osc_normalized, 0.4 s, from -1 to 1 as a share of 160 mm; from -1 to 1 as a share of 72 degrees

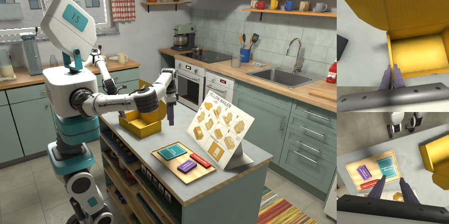R 455 -295 192, 6 1 -100, 40 92 4, 50. L 367 147 58, 29 4 -96, 14 -99 0, 9. Base. Camera -203 -1300 808, 49 76 -43, 84 -54 0

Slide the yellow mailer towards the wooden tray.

[-0.045, -0.167, -0.341, -0.024, 0.038, 0.337, -0.02, -0.001, -0.001, 0.012, -0.001, 0.000, 0.002, 0.54, 0.000, 0.000, 0.000]
